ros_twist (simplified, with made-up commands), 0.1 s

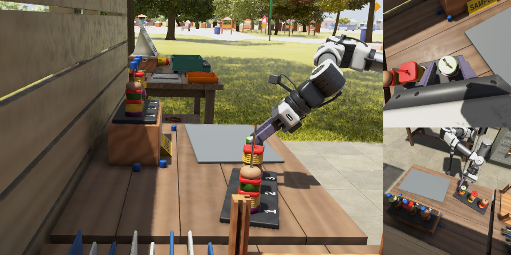R 862 -76 117, 60 -37 -71, -51 -86 1, 53. Base. Camera 1359 780 403, -34 -90 -26, -94 34 3

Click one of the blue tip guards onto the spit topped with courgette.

twist: {linear: {x: -0.022, y: 0.010, z: 0.063}, angular: {x: 0.00, y: 0.00, z: 0.00}}
gripper: {position: 0.053}
cmd_vel: {linear: {x: 0.000, y: 0.000}, angular: {z: 0.00}}
